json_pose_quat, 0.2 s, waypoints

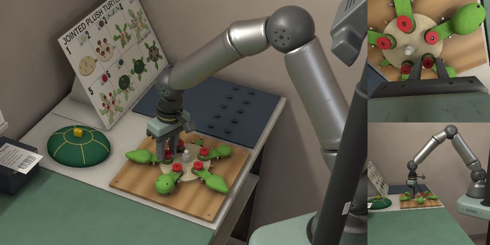R 448 287 37, 0 0 -100, -35 94 0, 33. Base. Camera -707 787 1104, 72 -34 -61, -38 -92 6
{"arm": {"position": [0.448, 0.287, 0.037], "rotation": [0.001, 0.176, -0.984, 0.000], "gripper": 0.033}, "base": [0.000, 0.000, 0.000]}

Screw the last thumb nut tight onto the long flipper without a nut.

{"arm": {"rotation": [0.000, 0.175, -0.985, 0.000]}}
